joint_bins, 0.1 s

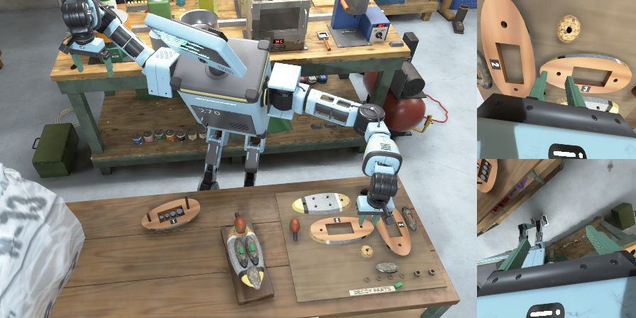R joints 36 130 29 98 -40 114 -153, 308 -392 444, 0 0 -100, 0 -100 0, 110. L joints 109 84 -80 79 89 -92 10, 431 636 76, -1 -1 -100, 26 -97 1, 36. Torso joints 399. Base. Camera 1264 416 1221, -65 -19 -74, -27 96 -1

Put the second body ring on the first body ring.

128 128 128 128 128 128 128 255 143 126 108 111 132 133 121 83 128 128 128 128
